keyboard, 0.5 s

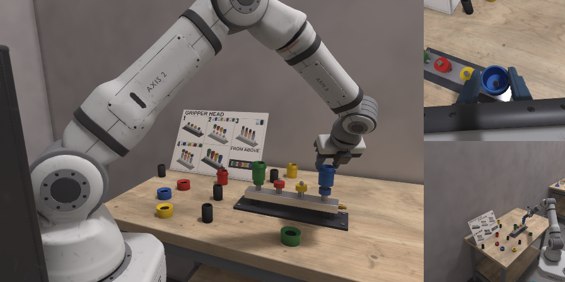R 327 259 780, 1 73 68, 100 -1 0, 40. Camera 432, 0 23 97, 100 2 0

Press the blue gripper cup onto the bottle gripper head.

> f22 x9
